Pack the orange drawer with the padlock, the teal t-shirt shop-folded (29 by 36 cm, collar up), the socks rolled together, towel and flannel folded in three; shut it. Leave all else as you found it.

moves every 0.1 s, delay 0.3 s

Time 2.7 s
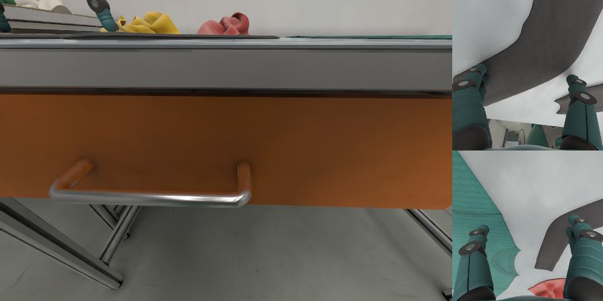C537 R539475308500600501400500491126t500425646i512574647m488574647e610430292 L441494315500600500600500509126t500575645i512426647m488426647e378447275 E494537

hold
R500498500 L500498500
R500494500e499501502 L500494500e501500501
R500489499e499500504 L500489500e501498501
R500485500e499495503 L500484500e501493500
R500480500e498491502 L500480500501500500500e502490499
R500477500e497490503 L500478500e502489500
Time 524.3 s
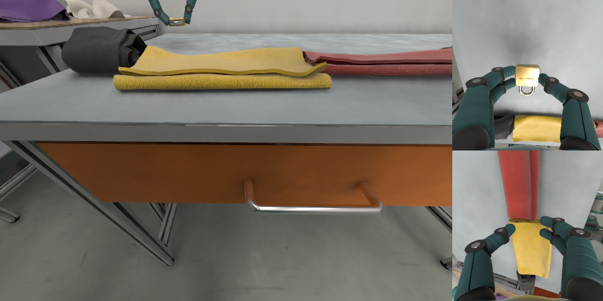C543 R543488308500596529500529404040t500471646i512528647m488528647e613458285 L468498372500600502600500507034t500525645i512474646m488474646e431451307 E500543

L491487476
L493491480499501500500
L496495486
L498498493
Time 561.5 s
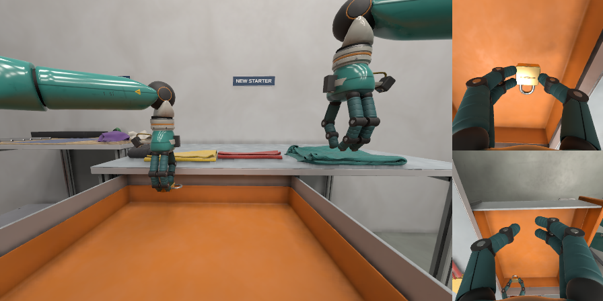C509 R563508325500600500499500400024t500479646i512520647m488520646e617469278 L459543348500600500502500600034t500526645i512475646m488475646e406485295 E500509

L499527502
L499525502
L499523502
L499517502
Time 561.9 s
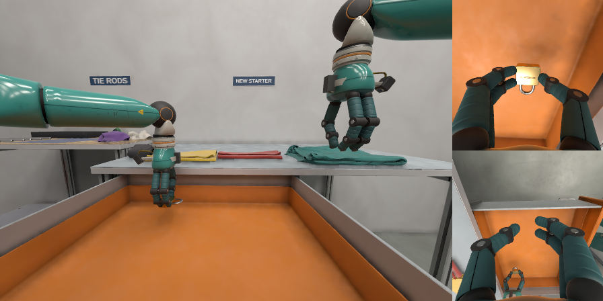C509 R563508325501600500499500400024t500479646i512520647m488520646e617469278 L459555350500600500501500600034t500526645i512475646m488475646e407490295 E500509

L499513501
hold
L500501500
hold
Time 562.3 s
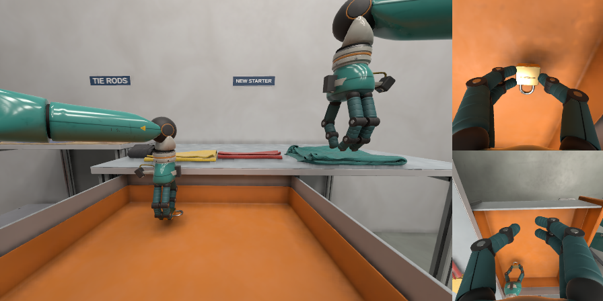C509 R563508325500600500499500400024t500479646i512520647m488520646e617469278 L458563350500600500501500600034t500526645i512475646m488475646e409494294 E500509

hold
L500500500
L500502500
L500504500
L500504500
L500504500
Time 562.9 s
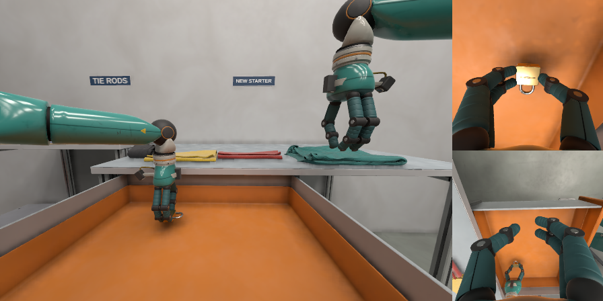C509 R563508325500600500499500400024t500479646i512520647m488520646e617469278 L458564350500600500501500600034t500526645i512475646m488475646e409495294 E500509

L500504500t500476491i500519494m500519494
L500504500
L500503500
L500503500
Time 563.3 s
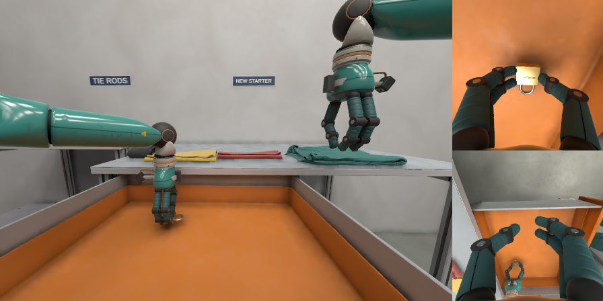C509 R563508325500600500499500400024t500479646i512520647m488520646e617469278 L458566350500600500501500600034t500526645i512475646m488475646e409496294 E500509

L500504500
L500504500
L500504500
L500504500
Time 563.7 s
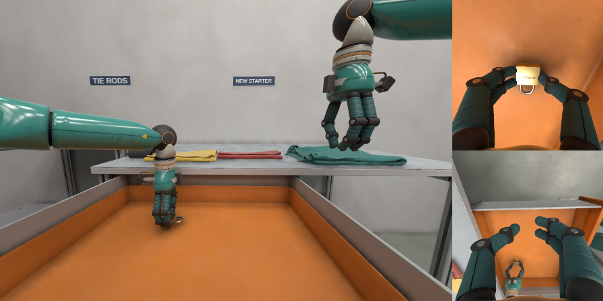C509 R563508325500600500499500400024t500479646i512520647m488520646e617469278 L458568350500600500501500600034t500526645i512475646m488475646e410496294 E500509

L500499500
hold
hold
hold
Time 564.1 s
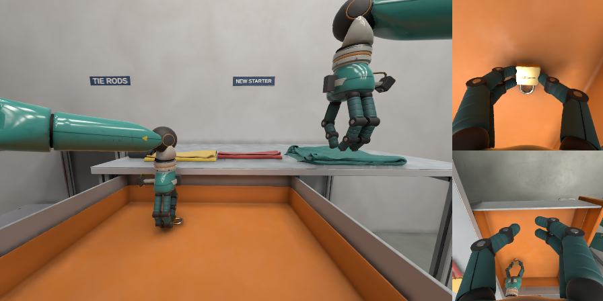C509 R563508325500600500499500400024t500479646i512520647m488520646e617469278 L458568350500600500501500600034t500526645i512475646m488475646e410497294 E500509

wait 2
L500500500t500482494i500514496m500514496
Lt500495499i500504499m500504499
Lt500501500i500499500m500499500
Lt500502500i500498500m500498500
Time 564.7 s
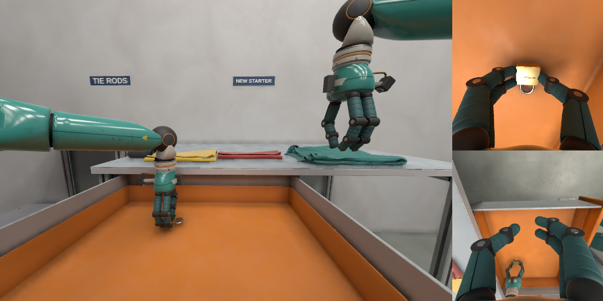C509 R563508325500600500499500400024t500479646i512520647m488520646e617469278 L458568350500600500501500600034t500526645i512475646m488475646e410497294 E500509

Lt500503500i500497500m500497500
Lt500504500i500496500m500495500
Lt500505500i500495500m500495500
Lm500496500
hold
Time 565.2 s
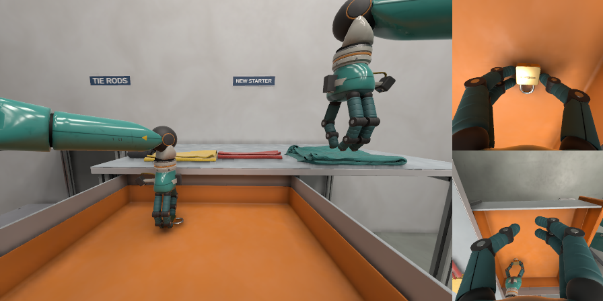C509 R563508325500600500499500400024t500479646i512520647m488520646e617469278 L458568350500600500501500600041t500529645i512472646m488472647e410497294 E500509

hold
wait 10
L500495500
L500489500
L500482500
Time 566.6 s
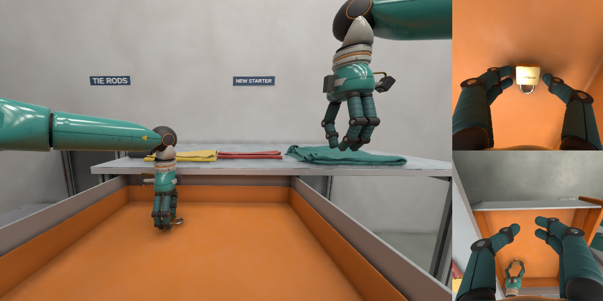C509 R563508325500600500499500400024t500479646i512520647m488520646e617469278 L458568350500600500501500600049t500534645i512468646m488467647e410497294 E500509

L500477499
L500472499
L500471499499502500500
L501471498500506500500
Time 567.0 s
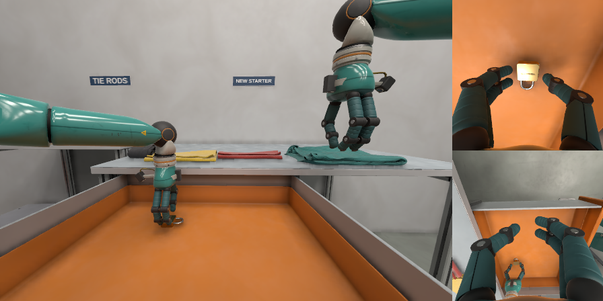C509 R563508325500600500499500400024t500479646i512520647m488520646e617469278 L458562350500600500501500600049t500534645i512468646m488467647e408493294 E500509

L502470497500510500500
L502471495500512501500
L504471494500512500500
L505472493499512500500
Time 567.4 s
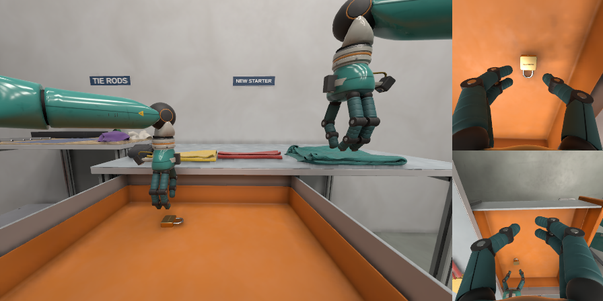C509 R563508325500600500499500400024t500479646i512520647m488520646e617469278 L459549350500600500507500600049t500534645i512468646m488467647e406487295 E500509

L506472491499512500500
L506473490500512500500
L506476491500510500500
L505482493500508500500
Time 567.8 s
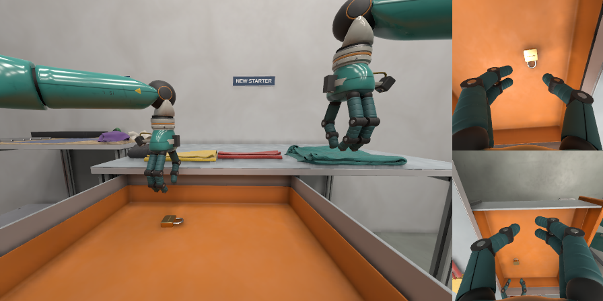C509 R563508325500600500499500400024t500479646i512520647m488520646e617469278 L460537347500600500525500597049t500534645i512468646m488467647e405481296 E500509

L504488495500506500500
L502494497
hold
hold
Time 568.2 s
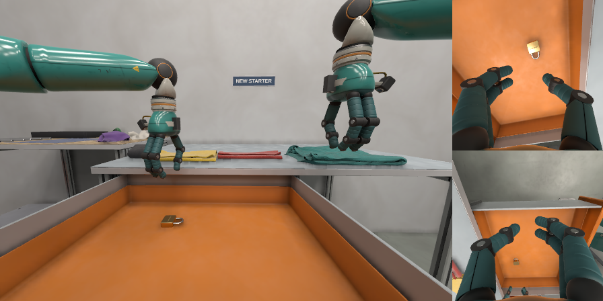C509 R563508325500600500499500400024t500479646i512520647m488520646e617469278 L463527343500600500540500592049t500534645i512468646m488467647e405477296 E500509

R500499500 L500499500
R500495500e499500500 L500494500e501495500
R500487500501500500500e498497500 L500487501e502488499
R500480500e497491500 L500480501501500500500e503481498
R500474500e496486500 L500474500e503476497
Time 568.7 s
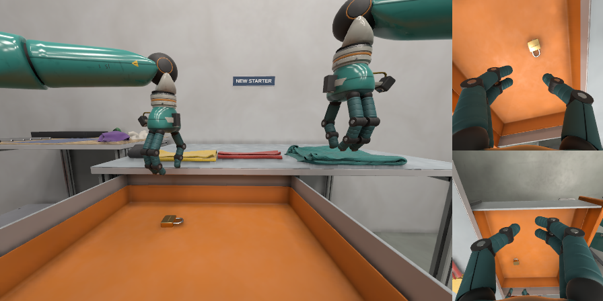C509 R563508325501600500499500400024t500479646i512520647m488520646e617469278 L463526343500600500540500592049t500534645i512468646m488467647e405476296 E500509

R500473500501500500500e495484499 L500472500e503474496
R500475500e496481497 L500474500500500500500e504474496
R500477500e496480496 L500477500501500500500e504474495
R500477499e496479496 L500478500e504473494
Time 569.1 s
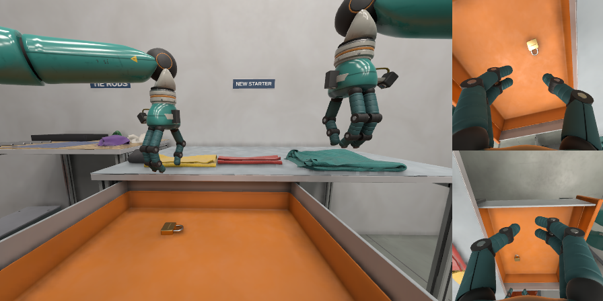C509 R563506324500600501499501400024t500479646i512520647m488520646e615471277 L463523342500600501540499592049t500534645i512468646m488467647e406474293 E500509

R500478499e496479495 L500478500e505474493
R500478500e495478494 L501478500e506474493
R500480500501500500500e495479493 L501480499e507474492
R500482500e494481492 L500482499e508474490
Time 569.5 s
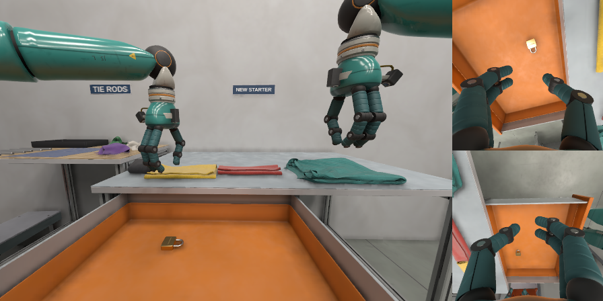C509 R563506322500600502499502400024t500479646i512520647m488520646e613473274 L463524341500600502540498592049t500534645i512468646m488467647e408474289 E500509

R500486500499500500500e492482492 L500487500e510476489
Re490485491 L500494500499500500500e513480488
R499504501498500500500 L500505499498500500500e510492493
R500506501 L500507500
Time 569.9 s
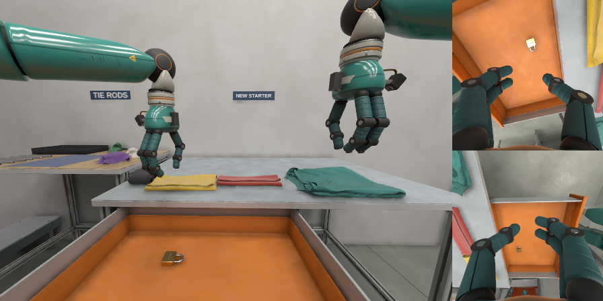C509 R563510321500600502499502400024t500479646i512520647m488520646e610476269 L463527339500600502540498592049t500534645i512468646m488467647e412475284 E500509

L500507499499500500500
L500495501
hold
hold
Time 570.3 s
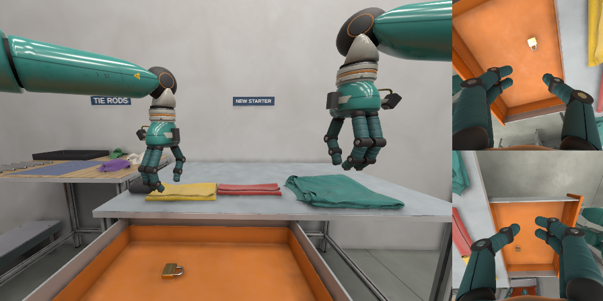C509 R563518321500600499499499400024t500479646i512520647m488520646e609482268 L463536338500600499540501592049t500534645i512468646m488467647e414480282 E500509

B500499500
B500497500
B500494500
B500492499
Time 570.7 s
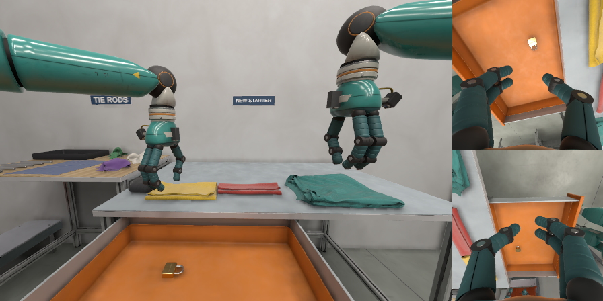C509 R563517321500600500499500400024t500479646i512520647m488520646e609482268 L463534339500600500540500592049t500534645i512468646m488467647e414479282 E500509

B500489499
R500499500 B500487499
B501484499
B501482499
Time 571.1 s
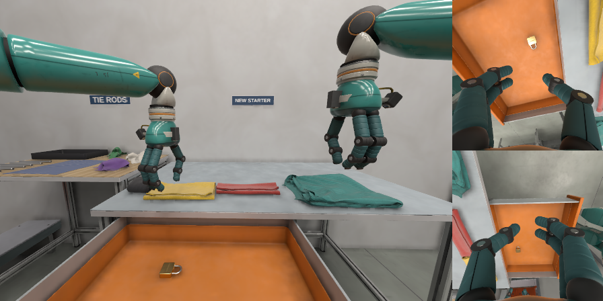C509 R563517321500600500499500400024t500479646i512520647m488520646e610481267 L463534339500600500540500592049t500534645i512468646m488467647e415479282 E500509

B500480499
B500478499
B500475499
B501473499
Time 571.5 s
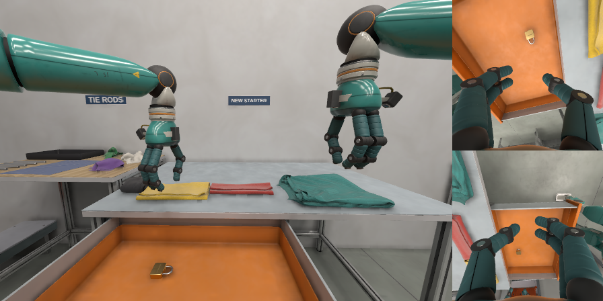C509 R563516321500600500499500400024t500479646i512520647m488520646e610481267 L463534339500600500540500592049t500534645i512468646m488467647e415479281 E500509

B501471498
B501470498
B500469498
L500499500 B500467498
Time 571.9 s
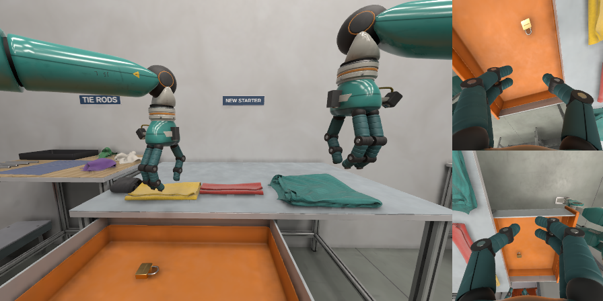C509 R563516321500600500499500400024t500479646i512520647m488520646e609481267 L463534339500600500540500592049t500534645i512468646m488467647e414479282 E500509

B500465498
B501464498
B501464498
B501463498
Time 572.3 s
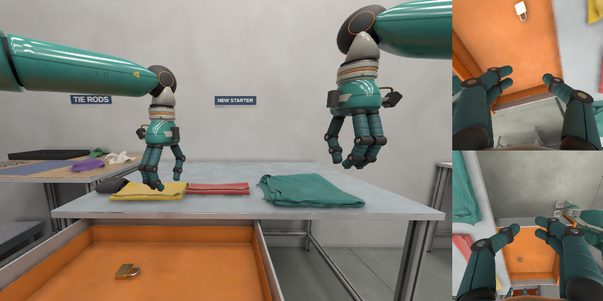C509 R563516321500600500499500400024t500479646i512520647m488520646e611481267 L463534339500600500540500592049t500534645i512468646m488467647e416479282 E500509

B501462498
B501461498
B500460498
B500460498
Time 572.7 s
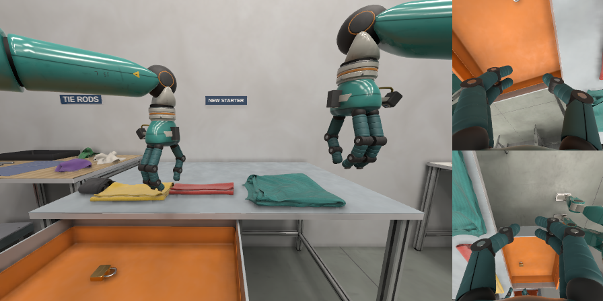C509 R563516321500600500499500400024t500479646i512520647m488520646e611481267 L463534339500600500540500592049t500534645i512468646m488467647e417479282 E500509

B501460498
B501461498
B501461498
B501461498
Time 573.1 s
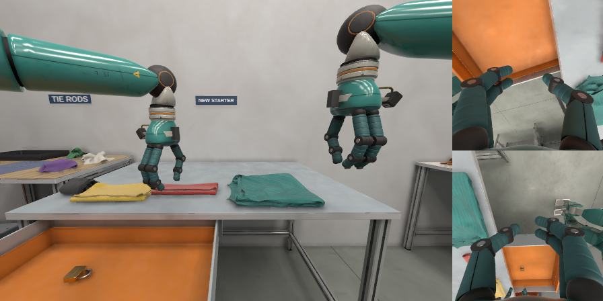C509 R563516321500600500499500400024t500479646i512520647m488520646e609481268 L463534339500600500540500592049t500534645i512468646m488467647e414479282 E500509

B500462498
B500463498
B501464498
B501465498
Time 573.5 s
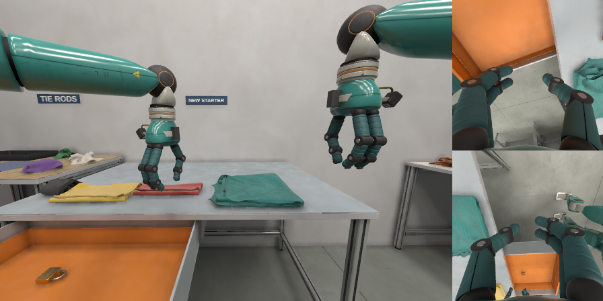C509 R563516321500600500499500400024t500479646i512520647m488520646e609481267 L463534339500600500540500592049t500534645i512468646m488467647e414479282 E500509

B501466498
B500467498
B500468498
B500470498
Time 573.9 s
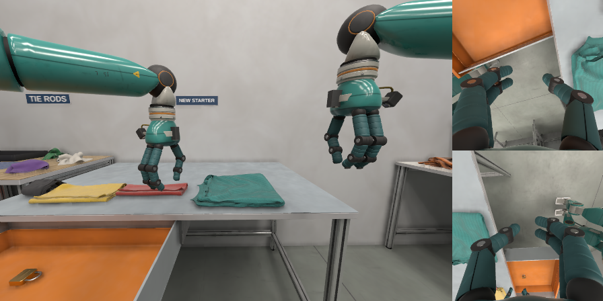C509 R563516321500600500499500400024t500479646i512520647m488520646e611481267 L463534339500600500540500592049t500534645i512468646m488467647e416479282 E500509

B501473498
B501475499
B501476499
B500478499
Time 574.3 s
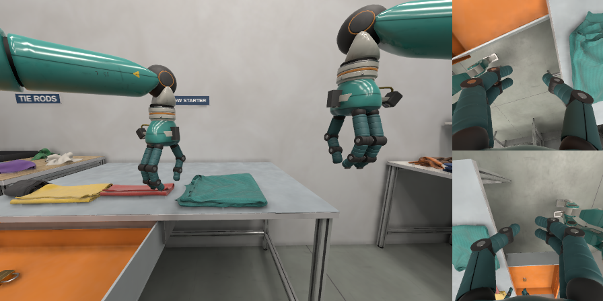C509 R563516321500600500499500400024t500479646i512520647m488520646e610481268 L463534339500600500540500592049t500534645i512468646m488467647e415479282 E500509

B500480499
B500483499
B500485499
B500488499
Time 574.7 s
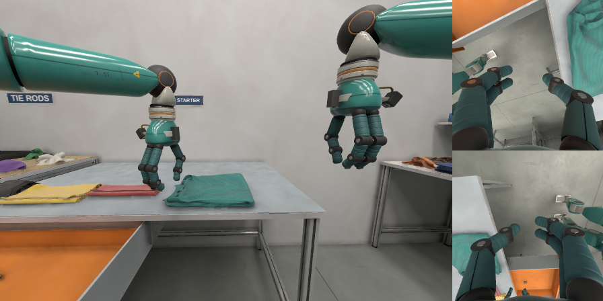C509 R563516321500600500499500400024t500479646i512520647m488520646e610481267 L463534339500600500540500592049t500534645i512468646m488467647e415479282 E500509

B501490499
B501493500
B500495500
hold
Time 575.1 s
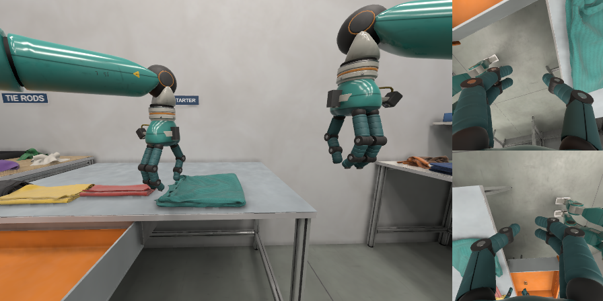C509 R563516321500600500499500400024t500479646i512520647m488520646e609481268 L463534339500600500540500592049t500534645i512468646m488467647e415479282 E500509

B503500499
B510501496
B520501492
B529501489
